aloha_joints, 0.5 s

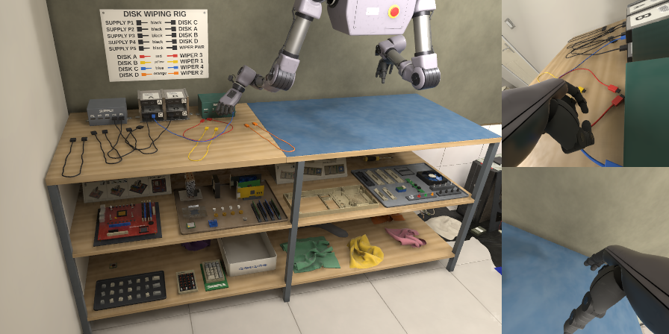R joints -27 6 134 -9 -72 24, 320 -321 187, 0 0 -100, 94 -34 0, 96, tips 15 -12 123, 26 105 124, 5 106 125, -16 106 122, -40 102 103. L joints -6 18 82 -16 -91 133, 312 514 39, 17 10 -98, 61 -79 3, 5, tips 16 -32 109, 22 -60 110, 5 -44 74, -11 -40 66, -27 -38 59. Torso joints 664. Base. Camera -1478 866 736, 85 -24 -47, -25 -97 3
[-0.113, 0.314, 1.438, -0.275, -1.588, 2.326, 0.05, 0.016, -0.032, 0.109, 0.022, -0.060, 0.110, 0.005, -0.044, 0.074, -0.011, -0.040, 0.066, -0.027, -0.038, 0.059, -0.469, 0.107, 2.334, -0.161, -1.265, 0.425, 1.00, 0.015, -0.012, 0.123, 0.026, 0.105, 0.124, 0.005, 0.106, 0.125, -0.016, 0.106, 0.122, -0.040, 0.102, 0.103, 0.664, 0.000, 0.000, 0.000]

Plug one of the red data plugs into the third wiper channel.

[-0.071, 0.331, 1.347, -0.234, -1.602, 2.383, 0.05, 0.016, -0.032, 0.108, 0.022, -0.061, 0.110, 0.005, -0.044, 0.074, -0.012, -0.040, 0.065, -0.027, -0.038, 0.059, -0.468, 0.105, 2.334, -0.163, -1.265, 0.424, 1.00, 0.015, -0.012, 0.123, 0.026, 0.105, 0.124, 0.005, 0.106, 0.125, -0.016, 0.106, 0.122, -0.040, 0.102, 0.103, 0.664, 0.000, 0.000, 0.000]
